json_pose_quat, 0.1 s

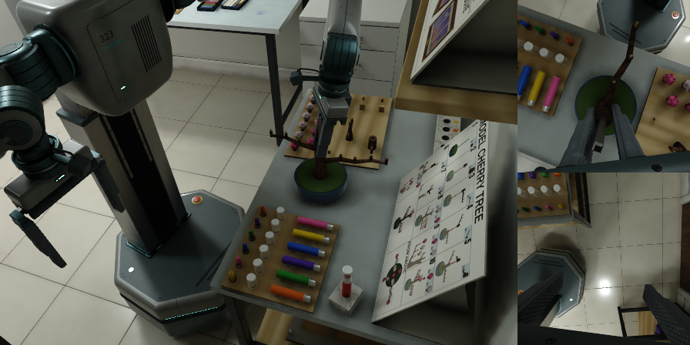R 382 -400 288, 0 0 -100, 0 -100 0, 128. L 569 121 144, -12 -13 -98, -67 74 -2, 25. Camera 950 -577 868, -46 54 -71, 82 55 -11
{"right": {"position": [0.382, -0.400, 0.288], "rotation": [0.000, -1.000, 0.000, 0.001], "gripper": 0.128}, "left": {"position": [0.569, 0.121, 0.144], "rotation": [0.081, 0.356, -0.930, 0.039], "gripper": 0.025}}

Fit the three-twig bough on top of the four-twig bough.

{"right": {"rotation": [0.000, -1.000, 0.000, 0.000]}, "left": {"position": [0.568, 0.120, 0.142], "rotation": [0.082, 0.356, -0.930, 0.038], "gripper": 0.039}}
